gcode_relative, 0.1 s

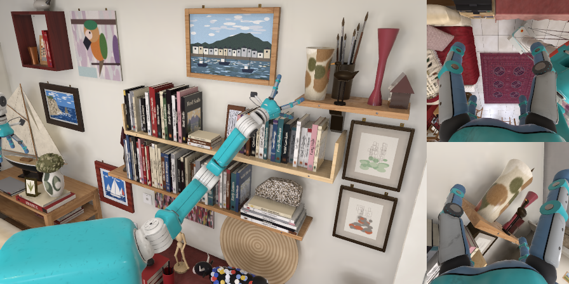R 217 -829 1161, 26 -86 43, -96 -29 0, 126, tips 0 -73 123, 96 0 109, 0 72 123, -96 0 109. L 457 283 935, 0 0 -100, 0 -100 0, 126, tips 0 73 123, 73 0 123, 0 -73 123, -73 0 123. Camera -906 -246 1450, 90 -23 -36, -24 -97 0

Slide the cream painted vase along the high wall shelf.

T1 G91 G1 X2.6 Y-7.0 Z-0.2 A0.6 B0.4 C0.0 S126.1
